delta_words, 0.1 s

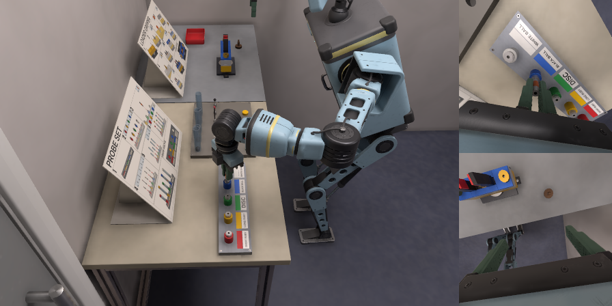R 109 717 1680, 0 100 0, -2 0 100, 110. L -7 873 781, 0 100 0, 55 0 -84, 11. Base. Camera 935, 0 70 71, 100 0 0

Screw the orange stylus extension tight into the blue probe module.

R right 0 L right 0 cw 30 close 11
